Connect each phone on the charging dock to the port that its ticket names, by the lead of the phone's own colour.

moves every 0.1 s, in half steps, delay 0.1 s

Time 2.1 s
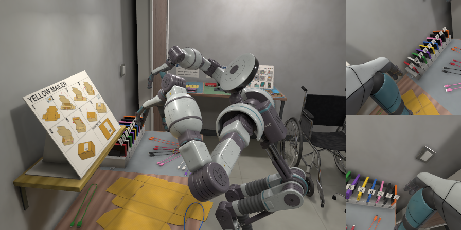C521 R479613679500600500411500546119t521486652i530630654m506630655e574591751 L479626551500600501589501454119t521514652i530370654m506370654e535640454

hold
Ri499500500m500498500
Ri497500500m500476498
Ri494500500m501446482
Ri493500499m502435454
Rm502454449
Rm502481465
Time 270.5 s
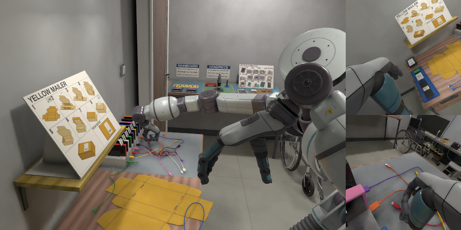C521 R465702659481597512592514535000t524554633i529568634m509554591e555616616 L539587384499600500600501493119t521514652i530370654m506370654e624606317

R500500500t505521485m500500496
Rt505517487i504483489m500500496
Rt504513490i503487492m500500496
R500498497500498497500t503509492i503490494m500500499
R499498492501494496500t501498497i501501498m500500503
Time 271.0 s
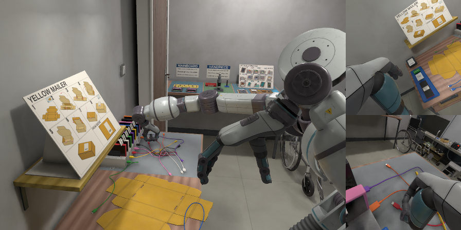C521 R465702660481597512592514535000t523554632i528567634m509554583e555616616 L539588384499600500600501493119t521514652i530370654m506370654e624606317

R498496483501490493500t500485501i499511502m500500508
R499496479500490490500t499482502i498515503m500501508
R500498484501492493500t500487502i498510502m499501506
R499500492t500495501i499503501
Rt501500500m500500501
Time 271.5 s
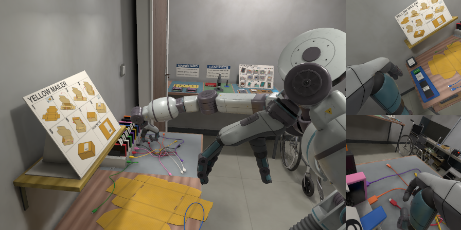C521 R465702656486598511590509542010t523537633i528580635m509554592e554615615 L539588384499600500600501493119t521514652i530370654m506370654e624606317

Rt500501500i499499500
R500502500
Rt500501500i500499500
Rt500501500i500499500
R500502503500498500500i500499500
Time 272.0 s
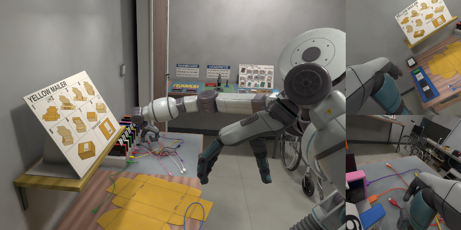C521 R465702656486598511590509542010t524537633i526579635m509555593e554615615 L539588384499600500600501493119t521514652i530370654m506370654e624606317

R500506510500496500500t500501500i500499500
R499514514t500502500i500499500
R498522516500496500500i500499500
R499524512
R499522507
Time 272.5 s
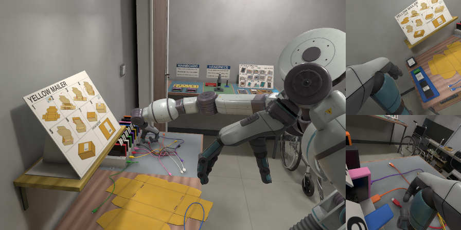C521 R464705659486598510589508545007t524539633i527578635m509555593e553617613 L539588384499600500600501493119t521514652i530370654m506370654e624606317

R500518503
R499512502
hold
R500504500
hold
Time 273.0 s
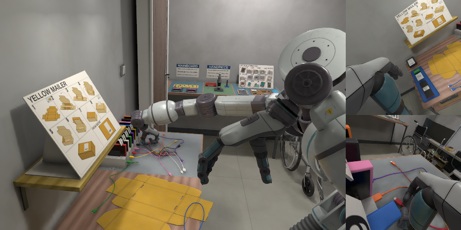C521 R464708659486598510589508545006t524539633i527577635m509555593e552619611 L539587384499600500600501493119t521514652i530370654m506370654e624606317

hold
Rt500499500
R498508499t500502500i500497501
R498512499t500504501i500496501
Rt500504500i500496501
R497512500t500504500i500496501
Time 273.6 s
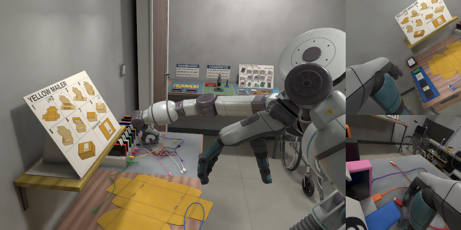C521 R465708659486598511589508545003t524541633i527574634m509555593e552620611 L539587384499600501600501492119t521514652i530370654m506370654e624606317

Rt500504500i500497501
Ri500497501
Rt500503500i500497501
Rt500504500i500497501
Ri500497501
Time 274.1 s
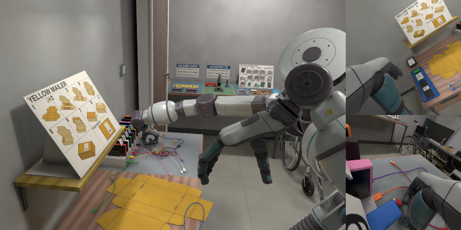C521 R464708659485598511589508545000t524546633i527569634m509555593e552620611 L539588384499600501600501493119t521514652i530370654m506370654e624606317

R500508500t500503500i500497501
R500498500t500503501i500497501
R499486502t500504500i500496500
R499474502t500505499i501495499
R500468500t500502498i500498499
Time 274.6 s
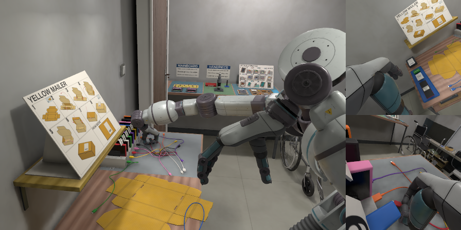C521 R464708659486598510589508545000t524548634i528566636m509555593e552619612 L539588384500600500600501493119t521514652i530370654m506370654e624606317

R501478498t501511494i502490494m500500498
Rt503520487i504482487m500499496
Rt505527482i506476482
Rm500500496
Rm500500496
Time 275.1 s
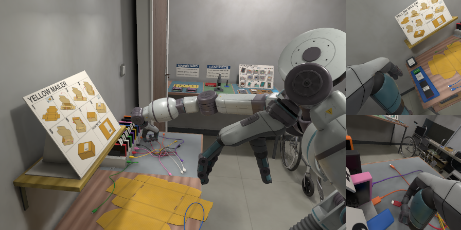C521 R464703659485598510589508545000t524550634i528565636m509554589e553616614 L539588384499600500600501493119t521514652i530370654m506370654e624606317

Rm500500496
Rm500500496
R504498498496498502500m500500496
R508494496495496503500m500500496
R519482492490494510500m500500497e549466564
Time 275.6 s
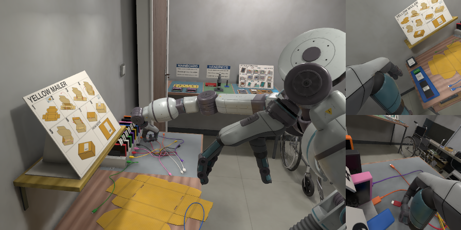C521 R464703659485598509589509545000t524550634i528565636m509554583e554616615 L539588384499600500600501493119t521514652i530370654m506370654e624606317

R528470484483488515500m500501497
R540460478475484519500
R544460473473482522500m500501499
R542460472473482522500
R534460466473482522500
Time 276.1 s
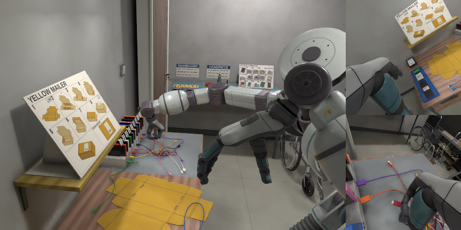C521 R471696654472596493581527552000t524550634i528565636m509555579e573607636 L539588384499600501600501492119t521514652i530370654m506370654e624606317

R523466454471482521500
R513472444470482522500
R505478435472482523500
R500480432473480522500
R497480429473480522500
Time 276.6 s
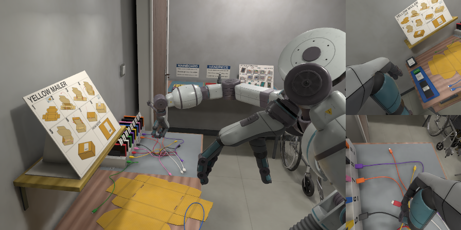C521 R476687640458584466565554554000t524550634i528565636m509555579e593605648 L539588384500600501600501492119t521514652i530370654m506370654e624606317

R497482429473480522500
R497482429472482523500
R494484429472482523500e533502513
R493492428472480523500
R489498426473480522500
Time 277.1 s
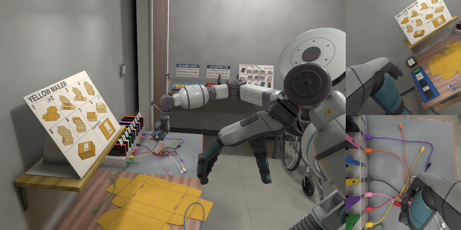C521 R475682621451564441543577547000t524550634i528565636m509555579e602606652 L539588384500600501600501492119t521514652i530370654m506370654e624606317

R487506426473482522500
R484508424472482523500
R480510428473482525500
R475512435474482523500
R465512450473480522500
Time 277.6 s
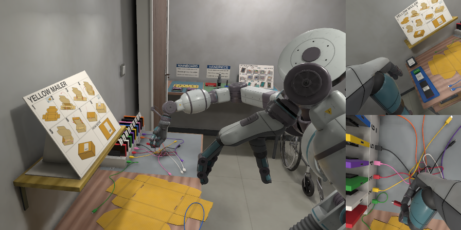C521 R472681603452541422522591534000t524550634i528565636m509555579e604611653 L539588384499600500600501493119t521514652i530370654m506370654e624606317

R456512466473480522500
R447512477473482525500
R445512482473484525500
R447512484474484523500e451552462
R448512485477486520500
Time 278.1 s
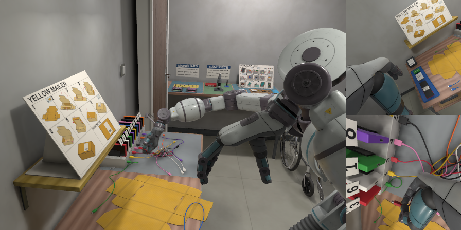C521 R461683591462510408497599512000t524550634i528565636m509555579e595623647 L539588384499600500600501492119t521514652i530370654m506370654e624606317

R454512487483490515500
R465514490490494510500
R477506494
R487504497
hold
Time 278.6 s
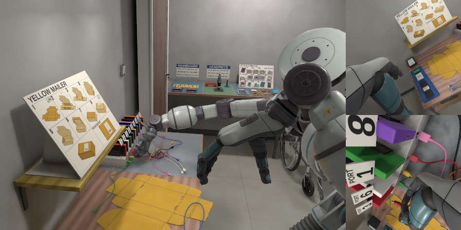C521 R451685588471493405485599498000t524550634i528565636m509555579e584633637 L538588384500600500600501493119t521514652i530370654m506370654e624606317

R498500499
hold
hold
hold
hold
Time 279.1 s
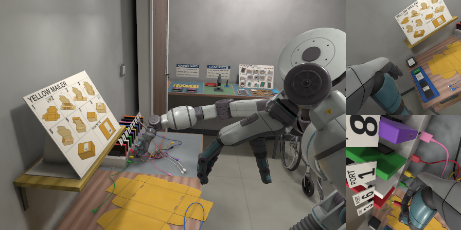C521 R450685588470494405485599498000t524550634i528565636m509555579e583633637 L539588384499600500600501493119t521514652i530370654m506370654e624606317

R500500500506500499500
R500500500512502497500
R500498500525502494500
R500498500532504492500
R500496497536504493500
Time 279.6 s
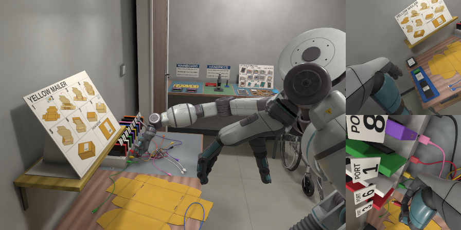C521 R450686588469506405488599510000t524550634i528565636m509555579e584630638 L539588384500600500600501493119t521514652i530370654m506370654e624606317

R501500496536504493500
R501500498537502491500
R500500500535504491500e486452502
R498498499528502494500
R498498499519502495500
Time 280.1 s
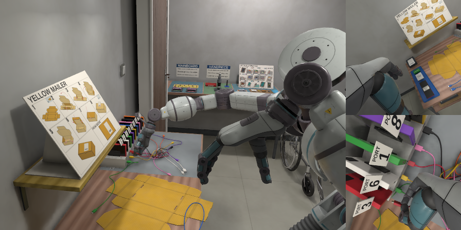C521 R451687588468534412494592538000t524550634i528565636m509555579e582618640 L539588384500600500600501493119t521514652i530370654m506370654e624606317

hold
R498500499503500500500
hold
hold
hold
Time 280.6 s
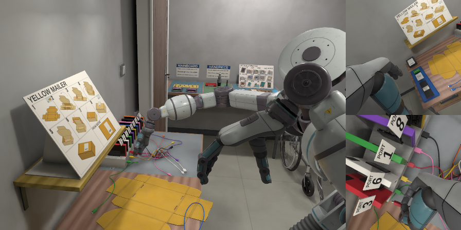C521 R450687588468542415496589546000t524550634i528565636m509555579e581615640 L539588384499600500600501492119t521514652i530370654m506370654e624606317

R496500502
R490498503
R488498503
R486500502
R489500501
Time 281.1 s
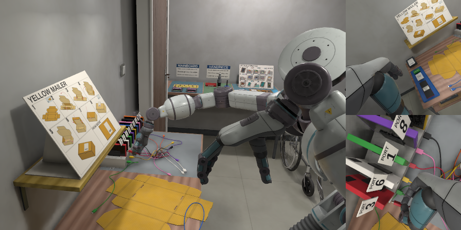C521 R449687588468542415496589546000t524550634i528565636m509555579e579615639 L539588384499600500600501493119t521514652i530370654m506370654e624606317

R490498500500500497500
R493496499499500489500
R493492499498502480500
R493490499498500476500
R491490498498500476500
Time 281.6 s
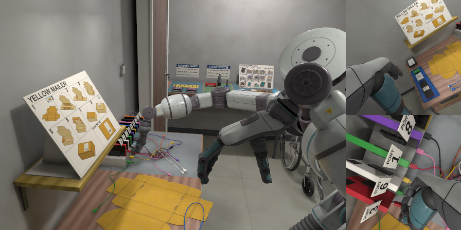C521 R447686589471544415505589545000t524550634i528565636m509555579e575615636 L539587384499600500600501492119t521514652i530370654m506370654e624606317

R492492501499500479500
R492494501500500484500
R493494499499500492500
hold
hold
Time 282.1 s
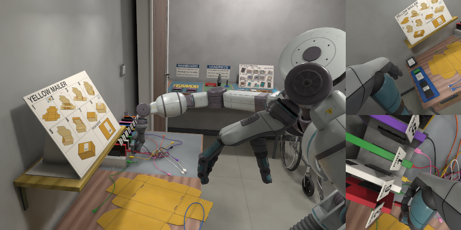C521 R447684589477547415517588544000t524550634i528565636m509555579e568613630 L539587384499600500600501492119t521514652i530370654m506370654e624606317

hold
hold
R490500500
R487500500
R482500501
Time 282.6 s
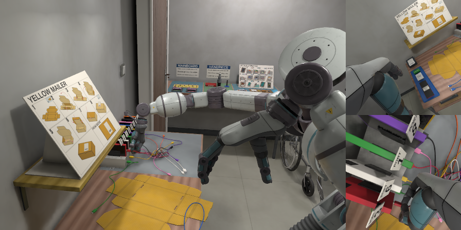C521 R446684589477547415517588544000t524550634i528565636m509555579e568613630 L539587384499600500600501492119t521514652i530370654m506370654e624606317

R479500501
R480500500
R482500501
hold
hold
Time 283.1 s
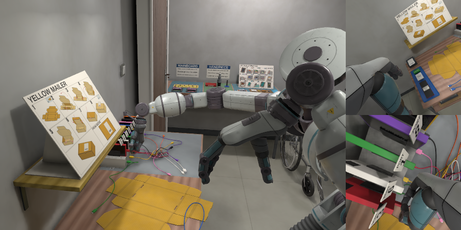C521 R445684589478547415517588544000t524550634i528565636m509555579e566614628 L540587384499600500600501492119t521514652i530370654m506370654e624606317

R482502501
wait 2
Rt503518488i504484488m500500503
R484502500t501502496i501500496m500498508
R487502500t500490500i499511499m500499509
R492502501t500488501i498512500m500500507
